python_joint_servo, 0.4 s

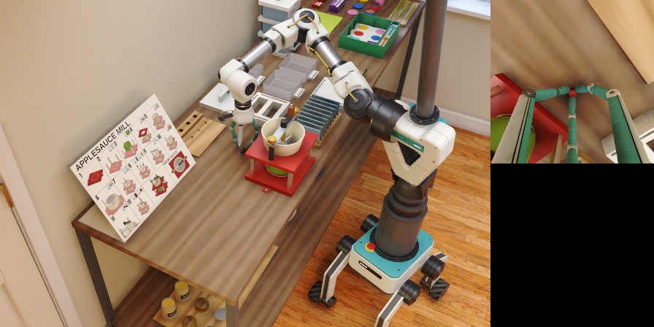R joints 60 117 -54 113 -75 77 -34, 358 -524 793, 0 1 -100, -82 -57 0, 13, tips 0 -12 199, 12 6 199, -12 7 199. Torso joints 155. Base. Camera 1375 553 2119, -50 -53 -69, -73 69 0
arm.servo_j([1.045, 2.043, -0.949, 1.966, -1.302, 1.336, -0.601])
arm.gripper.move(0.013)
arm.move_thumb(0.000, -0.012, 0.199)
arm.move_index(0.012, 0.006, 0.199)
arm.move_middle(-0.012, 0.007, 0.199)
torso.move(0.155)
base.move(0.000, 0.000, 0.000)

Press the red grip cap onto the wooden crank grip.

arm.servo_j([1.052, 2.062, -0.903, 1.966, -1.274, 1.384, -0.604])
arm.gripper.move(0.001)
arm.move_thumb(0.000, -0.005, 0.197)
arm.move_index(0.002, 0.001, 0.196)
arm.move_middle(-0.002, 0.001, 0.196)
